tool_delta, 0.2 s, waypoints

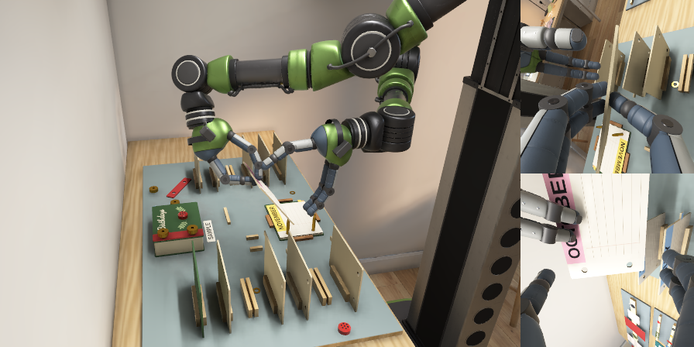R 64 427 736, -70 65 -28, 66 74 8, 120, tips 0 -69 145, 12 68 146, -12 68 147. L -6 426 771, 76 55 -35, -65 69 -31, 0, tips 0 9 144, 12 -6 146, -12 -5 146. Base. Camera 1484, 1 48 88, 100 -1 0

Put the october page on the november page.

R500500500500500500501t500500500i500501500m500500500 L500500500t500484492i500513494m500516492 B500500500
